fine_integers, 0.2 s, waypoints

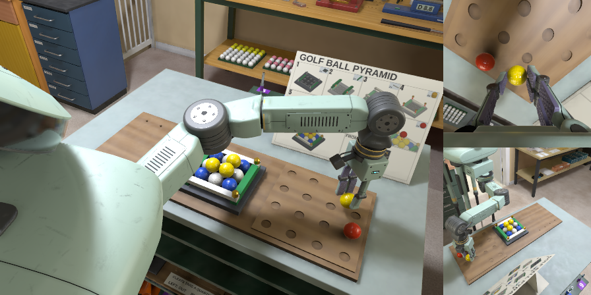R 590 -506 78, 1 0 -100, 90 43 0, 38. Base. Camera -50 -296 703, 75 14 -64, 22 -98 4
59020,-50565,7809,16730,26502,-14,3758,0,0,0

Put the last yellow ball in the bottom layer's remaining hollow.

59854,-45852,9809,16695,26705,-203,2833,5,4,-1
